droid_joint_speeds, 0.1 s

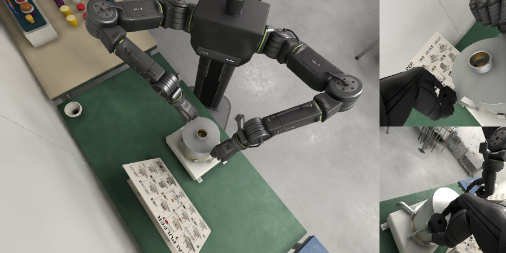R joints 118 42 -121 123 105 -34 -6, 410 -48 1023, 0 -2 -100, 22 98 -2, 19, tips 11 17 104, 13 59 105, 5 37 58, -8 34 52, -17 33 47. L joints 116 46 -121 109 94 -38 15, 524 116 1025, -1 1 -100, -68 73 2, 19, tips 13 -19 104, 12 -63 105, 5 -37 58, -8 -33 53, -18 -33 47. Torso joints 736. Base. Camera 775 12 1844, -36 -4 -93, -30 95 7

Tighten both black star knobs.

[-0.20, -0.03, 0.38, 0.48, -1.91, -1.06, 3.25, 0.96, 0.000, 0.000, 0.000, 0.000, 0.000, 0.000, 0.000, 0.000, 0.000, -0.005, -0.001, -0.010, 0.000, 0.000, 0.000, -0.64, -0.11, 0.74, -0.75, 1.27, -0.95, -2.65, 0.95, 0.000, -0.016, -0.005, 0.000, 0.017, -0.005, 0.000, 0.000, -0.013, 0.000, 0.000, 0.000, -0.008, 0.000, -0.012, 0.005, 0.000, 0.000, 0.00]
